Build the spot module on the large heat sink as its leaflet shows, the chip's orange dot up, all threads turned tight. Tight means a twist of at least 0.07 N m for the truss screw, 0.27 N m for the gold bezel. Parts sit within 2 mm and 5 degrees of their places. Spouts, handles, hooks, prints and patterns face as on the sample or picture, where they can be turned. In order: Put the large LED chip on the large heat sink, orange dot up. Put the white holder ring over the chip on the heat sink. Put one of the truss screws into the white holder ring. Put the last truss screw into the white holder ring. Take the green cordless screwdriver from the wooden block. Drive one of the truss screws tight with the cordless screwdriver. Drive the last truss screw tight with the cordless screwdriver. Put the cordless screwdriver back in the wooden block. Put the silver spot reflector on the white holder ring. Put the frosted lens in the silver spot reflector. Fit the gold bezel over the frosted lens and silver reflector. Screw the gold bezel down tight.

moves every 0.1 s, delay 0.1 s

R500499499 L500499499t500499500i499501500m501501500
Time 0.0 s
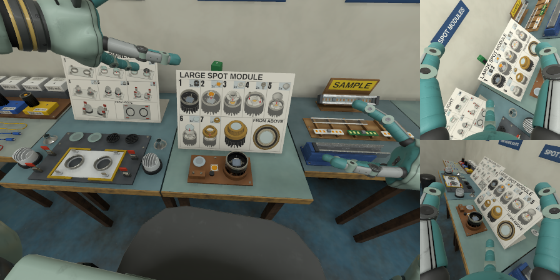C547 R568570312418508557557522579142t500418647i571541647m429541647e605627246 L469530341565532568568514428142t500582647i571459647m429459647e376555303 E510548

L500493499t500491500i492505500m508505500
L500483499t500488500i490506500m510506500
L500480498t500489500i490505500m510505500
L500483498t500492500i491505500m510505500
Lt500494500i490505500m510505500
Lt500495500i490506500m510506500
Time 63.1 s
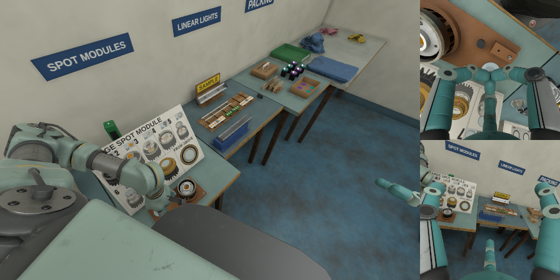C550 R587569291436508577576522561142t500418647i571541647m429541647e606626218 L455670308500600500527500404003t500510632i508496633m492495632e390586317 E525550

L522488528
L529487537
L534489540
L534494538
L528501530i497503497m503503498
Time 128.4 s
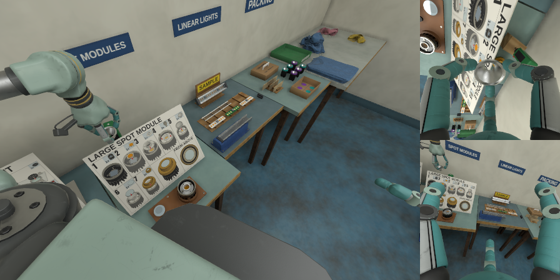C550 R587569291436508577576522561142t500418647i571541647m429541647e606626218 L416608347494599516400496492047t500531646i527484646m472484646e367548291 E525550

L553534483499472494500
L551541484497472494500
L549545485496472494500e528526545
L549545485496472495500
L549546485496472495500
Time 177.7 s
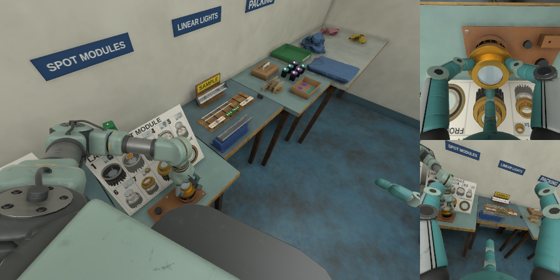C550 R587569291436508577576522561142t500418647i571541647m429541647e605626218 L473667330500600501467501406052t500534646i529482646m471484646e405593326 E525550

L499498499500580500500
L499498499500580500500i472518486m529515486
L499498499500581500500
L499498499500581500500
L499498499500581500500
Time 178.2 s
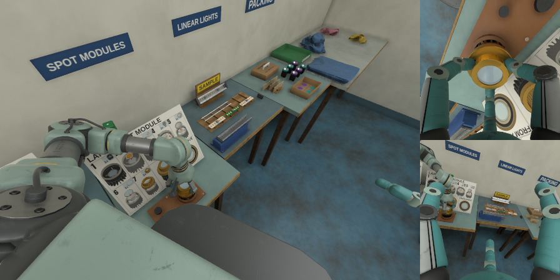C550 R587569291436508577576522561142t500418647i571541647m429541647e605626218 L473667330500600501402501478052t500534646i529482646m471483646e404591326 E525550

L499498500500581500500
L499498500500581500500
L499498500500581500500
L499498499500581500500
L499498499500580500500e502500501
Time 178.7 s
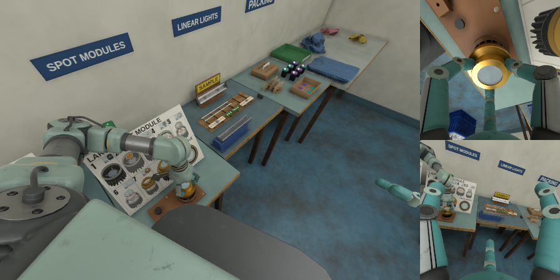C550 R587569291436508577576522561142t500418647i571541647m429541647e605626218 L473667330501600500431501573052t500534646i529482646m471483646e404590327 E525550

L499498499500580500500
L500498499500581500500
L500498500501580500500
L500498500501574500500
L500498500500565500500
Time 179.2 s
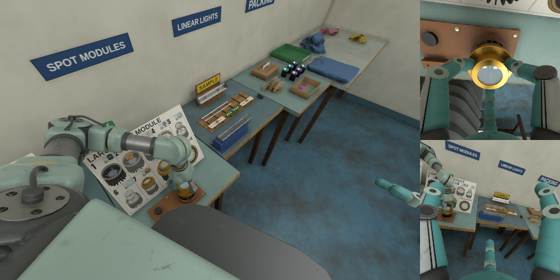C550 R587570291436508577576522561142t500418647i571541647m429541647e605626217 L473667330500600498527501596052t500534646i529482646m471483646e405590327 E525550

L500498500500554500500i472519486
L500498500500544500500
L500498500500530500500
L500498499i475521486m531513486
Li476522486m533511485
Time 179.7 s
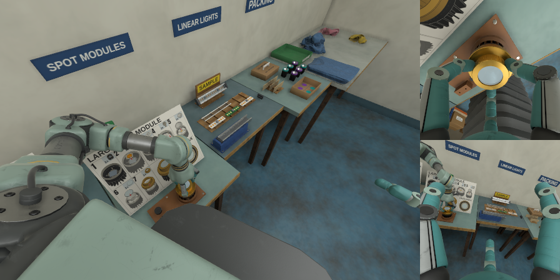C550 R587570291436508577576522561142t500418647i571541647m429541647e605626218 L473667330500600498582501557052t500534646i527481646m469486646e406589328 E525550

hold
Li477523486m534510485
hold
hold
hold
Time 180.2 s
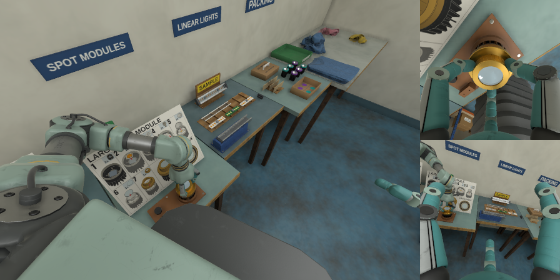C550 R587570291436508577576522561142t500418647i571541647m429541647e605626217 L473667330499600498585501553052t500534646i527481646m469485646e406589328 E525550

Li477523486m534509485
hold
hold
L500498499501508500500i477524486m534509485
L500498499501512500500
L500498499501513500500
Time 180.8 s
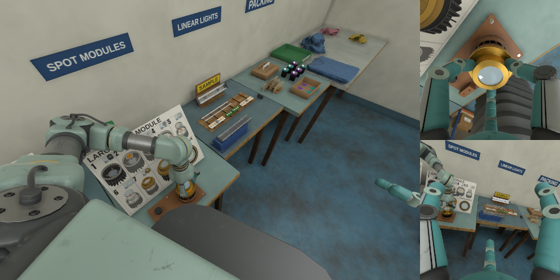C550 R587570291436508577576522561142t500418647i571541647m429541647e605626217 L473668330499600498585501552052t500534646i528482646m469485646e406589328 E525550

Lm535509484
hold
hold
Li477524486m535508485
hold
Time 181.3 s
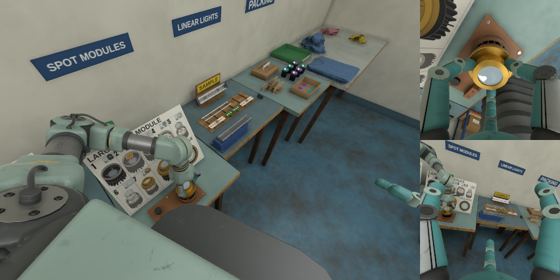C550 R587570291436508577576522561142t500418647i571541647m429541647e605626217 L473668330499600499590501544052t500534646i528482646m469485646e406589328 E525550

Lt500483494i480515490m527510489
Lt500494499i494507498m510502498
Lt500501500i501500500m500499500
Lt500502500i502500500m499499500
Lt500503500i503499500m498498500
Lt500504500i503499500m498498500
Lt500504500i505498500m497496500
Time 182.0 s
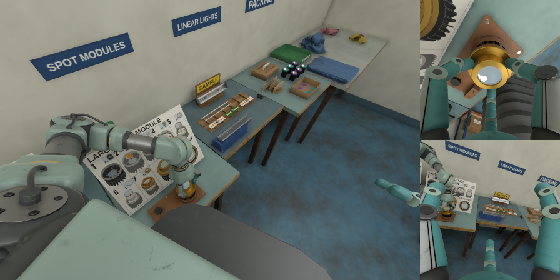C550 R587570291436508577576522561142t500418647i571541647m429541647e605626218 L473667330499600499591501542058t500537646i531481647m466483647e406589328 E525550

Lm498497500
Li503499500m499498500
Lt500501500i501500500m500499500
L499497499t500505500i504498500m497497500
L499493499t500508500i506497500m494496500
L499485499500499499500i506497500
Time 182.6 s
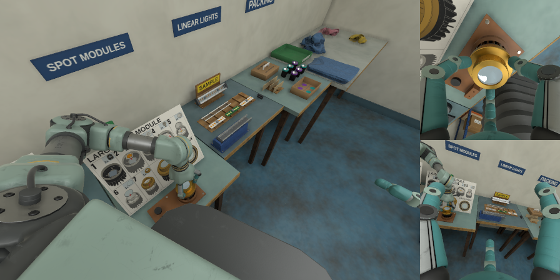C550 R587570291436508577576522561142t500418647i571541647m429541647e605626217 L473667330499600499591501542067t500541646i536479646m464480647e406589328 E525550

L499474499500497499500
L498462499501494499500
L497449499501490500500
L496442498500486500500
L496443498500485500500
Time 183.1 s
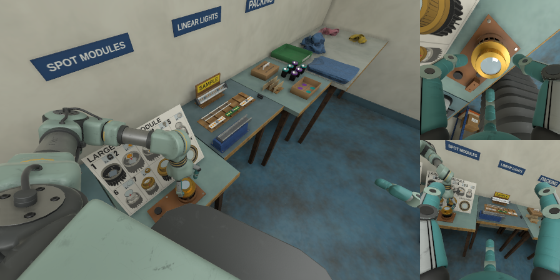C550 R587570291436508577576522561142t500418647i571541647m429541647e605626217 L473658330500600500589500546080t500548646i541476646m459476647e404584329 E525550

L496450498500486500500
L497466498
L498480499
hold
hold
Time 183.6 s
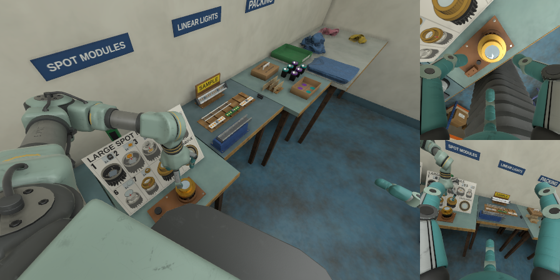C550 R587570291436508577576522561142t500418647i571541647m429541647e605626218 L471641330500600500580500560080t500548646i541476646m459476647e401574331 E525550

hold
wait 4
L499500499
hold
hold
hold
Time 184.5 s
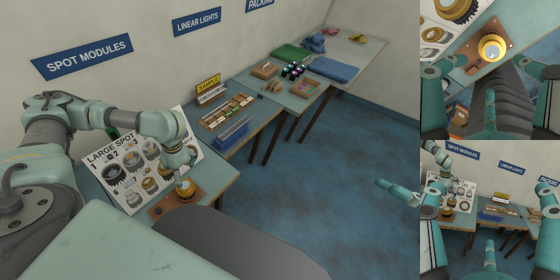C550 R587570291436508577576522561142t500418647i571541647m429541647e605626217 L471641330500600500580500560080t500548646i541476646m459476647e401574331 E525550

hold
hold
hold
hold
hold
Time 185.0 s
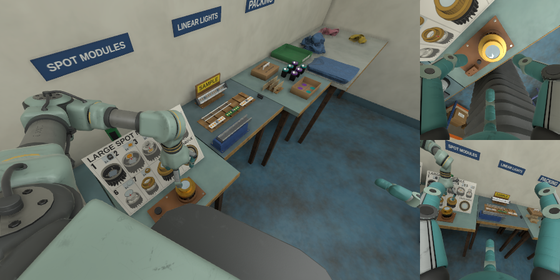C550 R587570291436508577576522561142t500418647i571541647m429541647e605626217 L471641330500600500580500560080t500548646i541476646m459476647e401574331 E525550

hold
hold
hold
hold
hold
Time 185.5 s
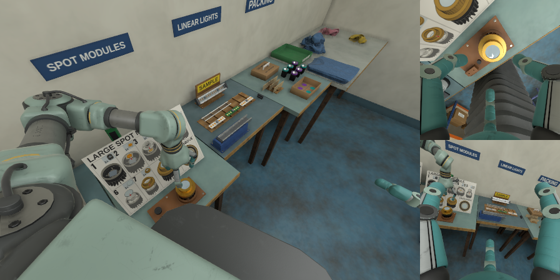C550 R587570291436508577576522561142t500418647i571541647m429541647e605626217 L471641330500600500580500560080t500548646i541476646m459476647e401574331 E525550

done
